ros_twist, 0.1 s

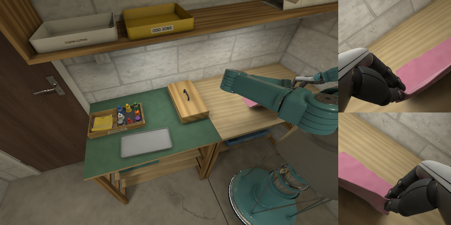R 405 -207 930, -1 21 -98, 100 0 -1, 0, tips 15 42 125, 22 50 126, 4 46 124. L 408 -1 924, 0 -21 -98, -100 1 0, 0, tips 13 -40 125, 21 -49 125, 5 -49 126. Base. Camera -118 705 1609, 65 -13 -75, -26 -96 -6

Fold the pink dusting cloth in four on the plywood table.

right_twist: {linear: {x: 0.015, y: 0.000, z: -0.015}, angular: {x: 0.00, y: 0.00, z: 0.00}}
right_gripper: {position: 0.000}
right_thumb: {thumb_x: 0.000, thumb_y: 0.000, thumb_z: 0.000}
right_index: {index_x: 0.000, index_y: 0.000, index_z: 0.000}
right_middle: {middle_x: 0.000, middle_y: 0.000, middle_z: 0.000}
left_twist: {linear: {x: 0.012, y: -0.002, z: -0.012}, angular: {x: 0.00, y: 0.00, z: 0.00}}
left_gripper: {position: 0.000}
left_thumb: {thumb_x: 0.000, thumb_y: 0.000, thumb_z: 0.000}
left_index: {index_x: 0.000, index_y: 0.000, index_z: 0.000}
left_middle: {middle_x: 0.000, middle_y: 0.000, middle_z: 0.000}
cmd_vel: {linear: {x: 0.000, y: 0.000}, angular: {z: 0.00}}
